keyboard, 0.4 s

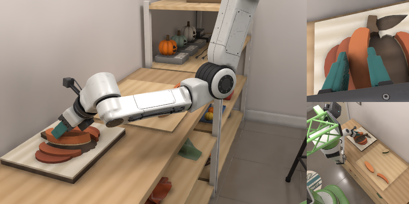R -285 452 858, -66 68 31, 42 0 91, 33. Base. Camera 540, -1 39 92, 100 2 0

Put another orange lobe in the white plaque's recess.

> a1 f8 x32
